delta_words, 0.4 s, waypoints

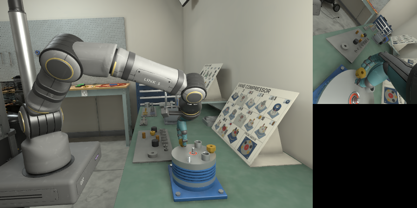R 81 246 581, 1 100 0, -2 0 100, 35, tips 12 15 104, 20 63 105, 6 63 105. Base. Camera 368, -1 20 98, 100 4 0

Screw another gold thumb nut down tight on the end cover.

R down 2 near 1 ccw 42 tipleft 1 close 17t500509500i500490500m500491500 B500500500
